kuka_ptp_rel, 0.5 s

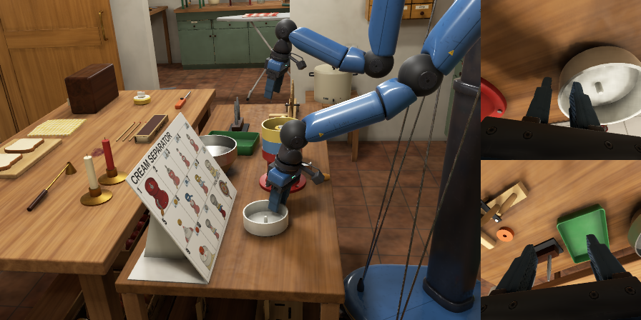R joints 44 -3 117 -1 -100 3, 351 -482 213, 17 -18 -97, 73 68 0, 70. L joints -23 28 44 10 -60 -41, 560 -29 40, 13 -22 -97, 87 49 0, 28. Torso joints 830. Base. Camera 1014 912 664, -32 -85 -42, -93 38 -6

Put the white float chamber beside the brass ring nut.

R: PTP_REL {A1 8.01, A2 4.05, A3 -9.69, A4 -3.18, A5 5.15, A6 12.13}
